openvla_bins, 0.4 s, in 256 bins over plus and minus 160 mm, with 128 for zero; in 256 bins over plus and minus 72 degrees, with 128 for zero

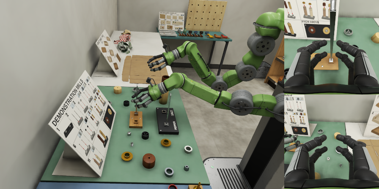R 55 -178 1182, -91 39 12, -11 -53 84, 23, tips 18 -20 146, 18 20 146, -18 20 146, -18 -20 146. L -36 35 1034, -87 42 25, 0 -52 85, 23, tips 18 19 146, 18 -20 146, -18 -20 146, -18 19 146. Base. Camera 1480, 5 -85 -52

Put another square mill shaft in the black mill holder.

128 128 128 128 128 128 47 128 128 128 128 128 128 128 128 128 128 128 128 128 128 128 128 128 128 27 128 124 128 128 131 128 128 131 128 128 125 128 128 128 128
